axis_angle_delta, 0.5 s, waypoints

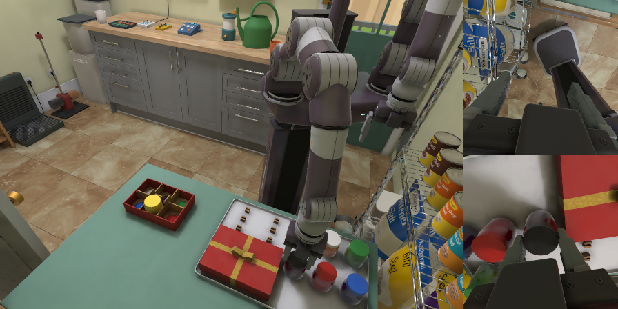R 469 -244 69, -1 0 -100, -56 -83 0, 52. L 253 68 277, -1 0 -100, -56 -83 0, 94. Base. Camera 794 -519 738, -75 17 -64, 19 98 4

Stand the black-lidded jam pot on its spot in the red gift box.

right position: 0.0 0.0 1.5; rotation: -0.04 0.99 -0.15 0.1; gripper: 4.2
base: 0.0 0.0 0.0
